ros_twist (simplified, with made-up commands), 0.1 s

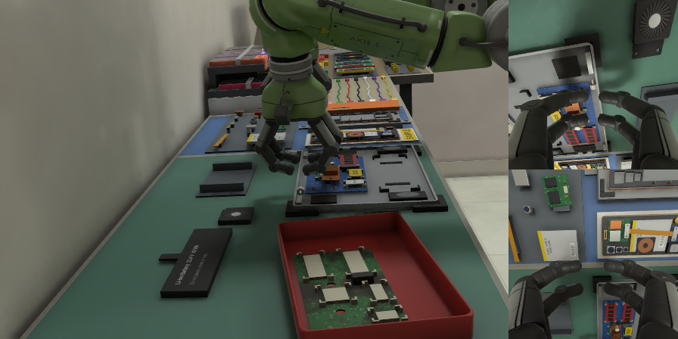R 481 -153 75, 0 0 -100, -100 1 0, 28, tips 19 -22 131, 18 22 131, -18 22 131, -18 -22 130. L 467 126 41, -2 -17 -98, 98 -19 1, 12, tips 18 14 130, 18 -14 131, -18 -14 131, -18 15 130. Base. Camera 419 1044 324, 12 -95 -29, -99 -10 -8

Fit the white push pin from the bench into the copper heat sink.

right_twist: {linear: {x: 0.000, y: 0.000, z: 0.000}, angular: {x: 0.00, y: 0.00, z: 0.00}}
right_gripper: {position: 0.027}
right_thumb: {thumb_x: 0.000, thumb_y: 0.000, thumb_z: 0.000}
right_index: {index_x: 0.000, index_y: 0.000, index_z: 0.000}
right_middle: {middle_x: 0.000, middle_y: 0.000, middle_z: 0.000}
right_ring: {ring_x: 0.000, ring_y: 0.000, ring_z: 0.000}
left_twist: {linear: {x: -0.001, y: -0.002, z: -0.052}, angular: {x: 0.00, y: 0.00, z: 0.00}}
left_gripper: {position: 0.012}
left_thumb: {thumb_x: 0.000, thumb_y: 0.000, thumb_z: 0.000}
left_index: {index_x: 0.000, index_y: 0.000, index_z: 0.000}
left_middle: {middle_x: 0.000, middle_y: 0.000, middle_z: 0.000}
left_ring: {ring_x: 0.000, ring_y: 0.000, ring_z: 0.000}
cmd_vel: {linear: {x: 0.000, y: 0.000}, angular: {z: 0.00}}
